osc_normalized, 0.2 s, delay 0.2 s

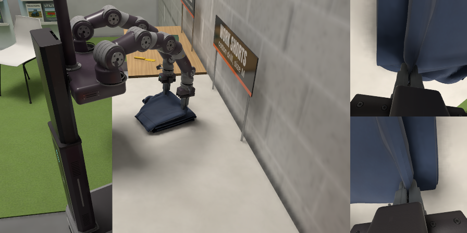R 503 -84 894, -8 0 -100, 100 -3 -8, 8. L 500 123 893, -9 0 -100, -100 2 9, 8. Base. Camera -376 -1422 1857, 44 72 -54, 86 -51 2

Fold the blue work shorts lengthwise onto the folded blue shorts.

[0.025, 0.001, -0.007, 0.009, 0.016, -0.008, 0.89, 0.028, 0.003, -0.007, -0.004, 0.016, -0.006, 0.87, 0.000, 0.000, 0.000]
